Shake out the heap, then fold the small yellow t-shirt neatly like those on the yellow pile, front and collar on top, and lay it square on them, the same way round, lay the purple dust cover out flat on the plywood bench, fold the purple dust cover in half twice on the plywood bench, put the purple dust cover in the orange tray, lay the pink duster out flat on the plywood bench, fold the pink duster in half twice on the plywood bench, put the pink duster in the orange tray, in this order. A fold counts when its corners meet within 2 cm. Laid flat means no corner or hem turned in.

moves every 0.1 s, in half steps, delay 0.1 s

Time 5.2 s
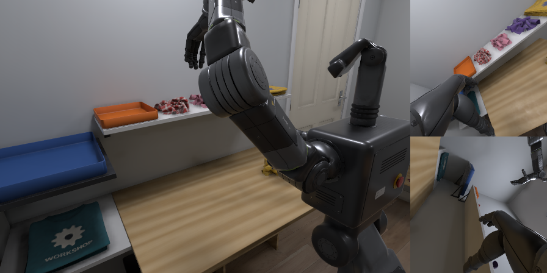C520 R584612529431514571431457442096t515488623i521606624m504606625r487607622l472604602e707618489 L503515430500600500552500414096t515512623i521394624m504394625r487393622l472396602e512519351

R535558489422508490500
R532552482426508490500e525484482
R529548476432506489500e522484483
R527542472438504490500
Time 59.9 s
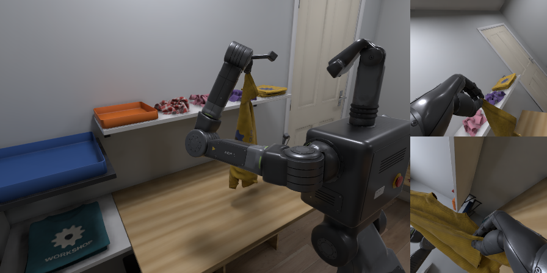C520 R555623503438479424422500563000t515535625i521548625m504549626r487547622l472549609e672642489 L543526488517571568483570431000t514453621i522442626m505447624r488449622l473447609e496579434

hold
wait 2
R502498497i496490496
R504498498
hold
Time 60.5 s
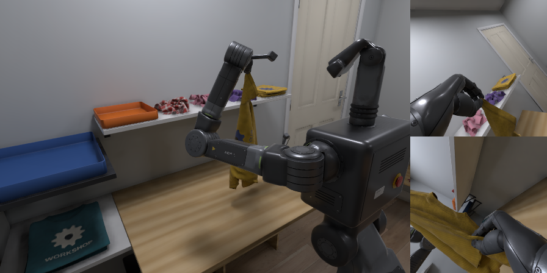C520 R555623502438479424422500563000t515536625i522548625m504549626r487547622l472549609e672642488 L543526488517571568483570431000t514453621i522442626m505447624r488449622l473447609e496579434

hold
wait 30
R507484500508500498500 L494512494
R514466504516502493500 L487526490498500499500
R520450510525504490500e538444549 L481542486497500501500
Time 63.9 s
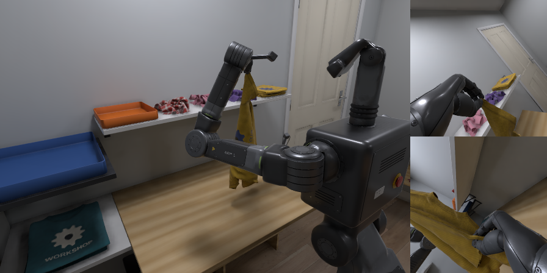C520 R555623503438481424422499563000t514536625i520549625m504549626r487547622l472549609e673641489 L542527487517571568483570431000t514453621i522442626m505447624r488449622l473447609e496580433

R523440512533504488500 L476550481497500501500
R526436511536504487500 L474556482497500501500
R524436510536504487500 L475556483496500500500e491556473
R524438507536504487500 L477554484495500501500e492552471
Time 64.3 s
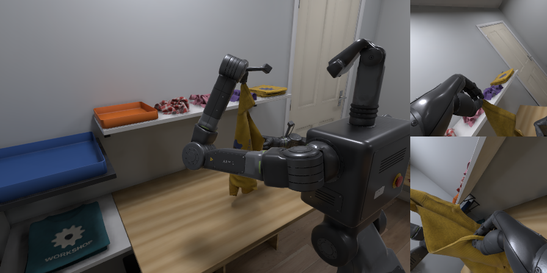C520 R560612505435502424424492564000t514536625i520549625m504549626r487547622l472549609e681628499 L537537485517572567483569430000t514453621i522442626m505447624r488449622l473447609e493589428

R520438505536502487500 L480552483e494550471
R518438504536502487500 L480552483496500502500
R517440503536504487500 L479552485
R515442502536504487500 L481550486497500501500
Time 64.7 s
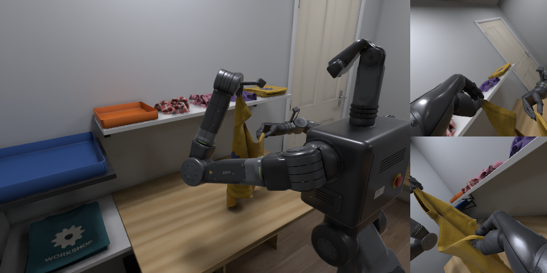C520 R564601507435527429424483563000t514536625i520549625m504549626r487547622l472549609e687612508 L533549482516574565482567428000t514453621i522442626m505447624r488449622l473447609e491600422

R513444501536504487500 L484550488496500500500
R510446499536502487500 L487548487495500501500
R507446497538502488500e500442516 L487546490
R505448496537498492500 L489546491499500497500
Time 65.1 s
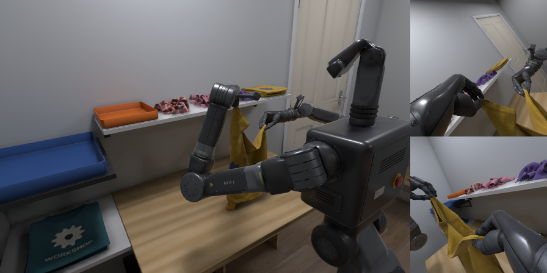C520 R566591508437550441424475559000t514536625i520549625m504549626r487547622l472549609e689599512 L529559479516576563482565426000t514453621i522442626m505447624r488449622l473447609e491610414

R505448496537494497500 L487546490500500493500
R506452494537492501500 L489546491500500488500e521558469
R505452496538490502500 L488546493502498489500e526558469
R504454493537490501500 L491544492502498489500
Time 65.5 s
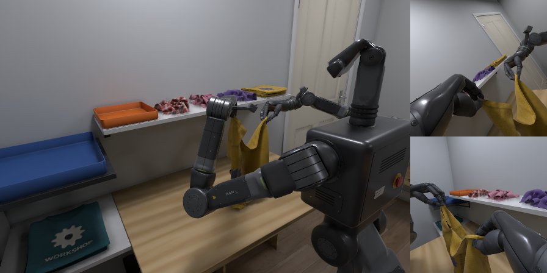C520 R567582508440566455421463549000t514536625i520549625m504549626r487547622l472549609e687591514 L527569478519576563485565426000t514453621i522442626m505447624r488449622l473447609e494620407

R501454494537490501500 L491542492501498491500
R502456492538490500500 L493542493501500491500
R504458493538490500500 L493542496501500491500
R504460493537492501500 L494542494501500491500
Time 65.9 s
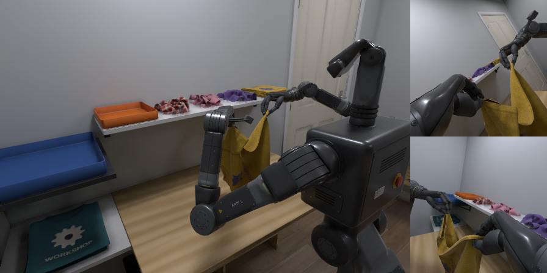C520 R568573508443576470419451532000t514536625i520549625m504549626r487547622l472549609e684586516 L525578477524573564490567426000t514453621i522442626m505447624r488449622l473447609e499631400

R502462492537492501500 L496538495501498491500
R501468494529492502500 L498530496501498491500
R500478496521494501500 L499520497
R501488498 L500510500
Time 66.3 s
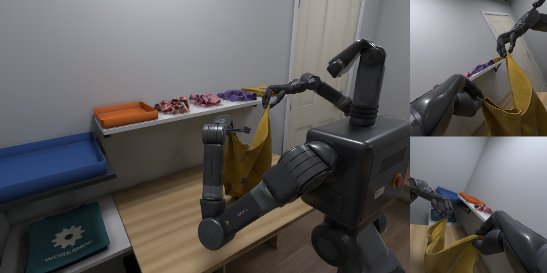C520 R568566508444581486417445514000t514536625i520549625m504549626r487547622l472549609e682582517 L524586476528571564495568427000t514453621i522442626m505447624r488449622l473447609e505638394

R501494498504500500500
hold
hold
L499498497501500498500
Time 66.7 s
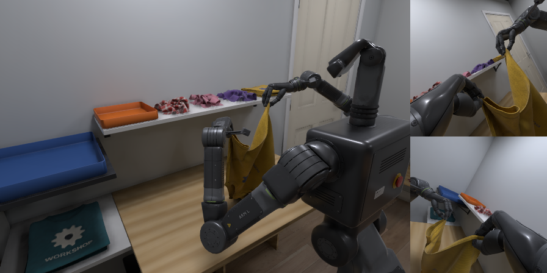C520 R568565508444582489417445510000t514536625i520549625m504549626r487547622l472549609e681581517 L524588476528571564496568427000t514453621i522442626m505447624r488449622l473447609e506639393

hold
R501496498503498499500 Lt503491496i499510496m500500499r500497500l499497501
R501490498507494500500 L501500498499500497500t501508501i499496499m499490501r500491501l498489502
R504482498516490500500 L501502498500500496500t501528504i500481500m499478502r499474501l498476501
